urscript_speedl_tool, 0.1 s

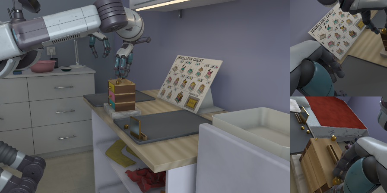R -112 201 1361, -6 100 -1, -47 -4 -88, 21, tips 21 37 153, 33 79 154, 9 79 154. L -274 118 1598, 5 100 0, -100 5 8, 28, tips 22 -34 153, 34 -83 155, 9 -82 154. Base. Camera 388, 0 23 97, 100 0 0

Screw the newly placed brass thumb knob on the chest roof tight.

speedl(in_tool([-0.004, 0.000, 0.005, -0.06, -0.01, -0.43]), a=5) # right
rq_move(209) # right
set_thumb([0.000, 0.000, 0.000]) # right
set_index([0.000, 0.000, 0.000]) # right
set_middle([0.000, 0.000, 0.000]) # right
speedl(in_tool([0.000, 0.000, 0.000, 0.00, 0.00, 0.00]), a=5) # left
rq_move(194) # left
set_thumb([0.000, 0.000, 0.000]) # left
set_index([0.000, 0.000, 0.000]) # left
set_middle([0.000, 0.000, 0.000]) # left
set_base([0.000, 0.000, 0.00])
